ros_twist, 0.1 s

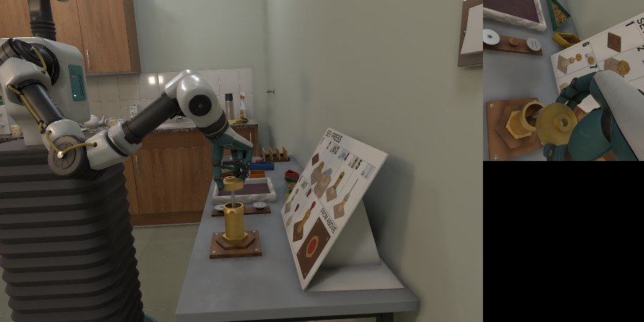R 546 -312 181, 0 0 -100, 62 79 0, 51, tips 15 12 124, 24 77 126, 7 78 125, -10 42 56, -22 42 51. Base. Camera 573 -1049 383, 0 98 -21, 100 -1 -5

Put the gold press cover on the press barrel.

twist: {linear: {x: 0.003, y: 0.071, z: -0.018}, angular: {x: 0.00, y: 0.00, z: 0.35}}
gripper: {position: 0.036}
thumb: {thumb_x: 0.000, thumb_y: 0.000, thumb_z: 0.000}
index: {index_x: 0.000, index_y: 0.000, index_z: 0.000}
middle: {middle_x: 0.000, middle_y: 0.000, middle_z: 0.000}
ring: {ring_x: 0.000, ring_y: 0.000, ring_z: 0.000}
little: {little_x: 0.000, little_y: 0.000, little_z: 0.000}
cmd_vel: {linear: {x: 0.000, y: 0.000}, angular: {z: 0.00}}
